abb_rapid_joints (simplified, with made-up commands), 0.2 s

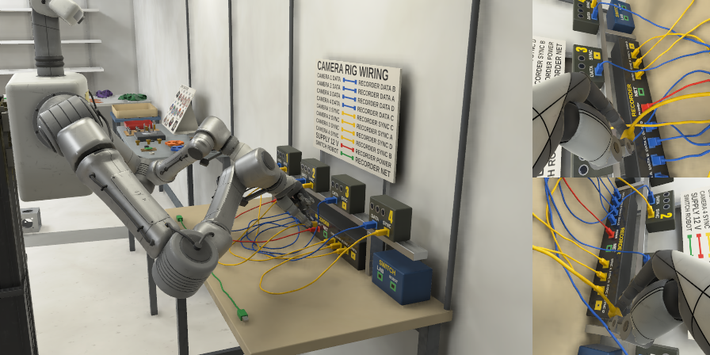R joints 26 46 -36 124 23 -67 -13, 642 -231 164, 55 -33 -77, 50 87 -1, 0, tips 17 39 133, 17 63 135, 7 49 67, -11 47 60. L joints 32 26 -39 121 14 -80 -17, 645 103 179, 57 30 -76, -46 89 1, 0, tips 17 -39 134, 18 -63 135, 7 -48 68, -11 -46 60. Torso joints 821. Base. Camera 57 -1441 652, 35 90 -27, 93 -36 0
T_ROB_R: MoveAbsJ [26.3,46.4,-35.9,124.3,22.9,-66.8,-13.1], v10, fine, tool0;
T_ROB_R: g_MoveTo 0.1;
T_ROB_R: Set_thumb [16.8,39.4,133.3];
T_ROB_R: Set_index [17.2,62.7,135.0];
T_ROB_R: Set_middle [7.2,48.7,67.3];
T_ROB_R: Set_ring [-10.9,46.7,60.5];
T_ROB_L: MoveAbsJ [32.0,25.9,-38.5,120.9,13.5,-80.0,-16.8], v10, fine, tool0;
T_ROB_L: g_MoveTo 0.1;
T_ROB_L: Set_thumb [16.7,-39.2,133.7];
T_ROB_L: Set_index [17.6,-62.5,135.3];
T_ROB_L: Set_middle [7.1,-48.5,67.9];
T_ROB_L: Set_ring [-10.7,-46.2,60.1];
Set_torso [821.5];
Set_base [0.0,0.0,0.0];

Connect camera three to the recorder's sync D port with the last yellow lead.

T_ROB_R: MoveAbsJ [28.3,48.1,-37.3,120.3,31.0,-58.4,-20.9], v150, fine, tool0;
T_ROB_R: g_MoveTo 0.0;
T_ROB_R: Set_thumb [20.7,72.2,117.3];
T_ROB_R: Set_index [24.2,29.3,117.6];
T_ROB_R: Set_middle [7.1,48.2,67.7];
T_ROB_R: Set_ring [-10.8,46.3,60.5];
T_ROB_L: MoveAbsJ [36.0,24.0,-40.6,116.4,19.3,-74.8,-21.2], v300, fine, tool0;
T_ROB_L: g_MoveTo 0.4;
T_ROB_L: Set_thumb [21.7,-74.2,116.7];
T_ROB_L: Set_index [24.1,-27.5,116.2];
T_ROB_L: Set_middle [7.0,-47.9,68.3];
T_ROB_L: Set_ring [-10.6,-45.4,60.7];
Set_base [-0.2,-0.1,0.0];
